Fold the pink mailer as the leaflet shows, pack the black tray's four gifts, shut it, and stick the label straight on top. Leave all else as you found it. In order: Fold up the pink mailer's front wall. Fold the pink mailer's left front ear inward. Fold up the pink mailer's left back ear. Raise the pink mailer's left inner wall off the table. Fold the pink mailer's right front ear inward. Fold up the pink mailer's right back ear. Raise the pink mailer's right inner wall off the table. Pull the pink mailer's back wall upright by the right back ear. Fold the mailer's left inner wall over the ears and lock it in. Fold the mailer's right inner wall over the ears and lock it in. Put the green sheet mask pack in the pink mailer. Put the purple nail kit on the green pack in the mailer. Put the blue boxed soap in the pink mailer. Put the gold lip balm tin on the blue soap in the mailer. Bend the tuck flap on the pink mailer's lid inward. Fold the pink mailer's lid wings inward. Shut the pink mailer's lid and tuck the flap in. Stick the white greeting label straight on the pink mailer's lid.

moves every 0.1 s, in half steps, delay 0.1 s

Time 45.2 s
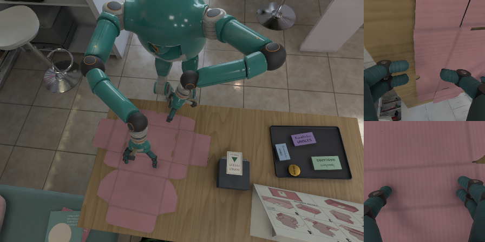C569 R446726285487589455402496521106t500437645i512561647m488561646e405667367 L477722340459589482482472406044t500531630i512470630m488469630e573655362

L495512474
Rt500499500 L495504470
L495504470i500499501
R504518501t500500501 L495504470
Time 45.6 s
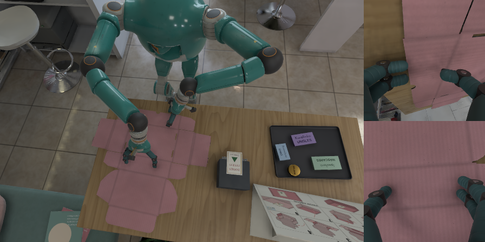C569 R446726285487589455402496521106t500437645i512561647m488561646e405667367 L476725336459589482482473406046t500531630i512468630m488469630e571657361

R505500504 L497504475i500506501
R509480510 L498506482i500510501
R504470527502498507500t500501500e489466506 Li500510501
R499472551 Li500507501
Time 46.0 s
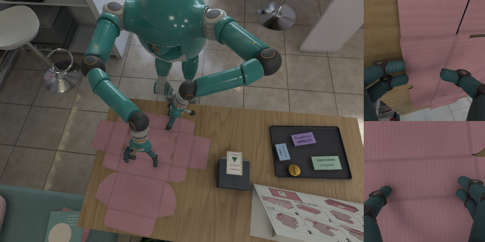C569 R447724286486589457402494520106t500437646i512561647m488561646e406666367 L475725332459589483482473405046t500531630i512467630m488469630e570658360

R494492564
R495514562
R496526542 Li500500501
R499534519
